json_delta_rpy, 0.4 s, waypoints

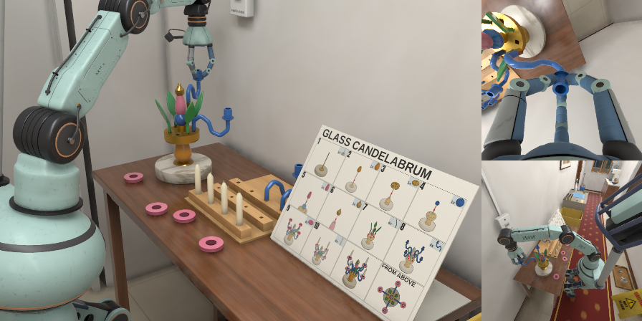R 558 172 278, -4 -3 -100, 94 34 -5, 18, tips 0 -18 146, 14 8 146, -14 8 146. Base. Camera -538 -1146 669, 65 66 -38, 71 -70 -1

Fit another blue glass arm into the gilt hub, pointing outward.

{"arm": {"position": {"x": -28.3, "y": -11.8, "z": -28.8}, "rotation": {"roll": 0.2, "pitch": -0.5, "yaw": 0.9}, "grip": 0.02, "thumb": {"thumb_x": 0.0, "thumb_y": 17.7, "thumb_z": -9.1}, "index": {"index_x": -21.2, "index_y": -11.7, "index_z": -13.4}, "middle": {"middle_x": 21.3, "middle_y": -13.6, "middle_z": -14.0}}, "base": {"forward": -0.2, "left": -0.1, "turn_left": 0.0}}
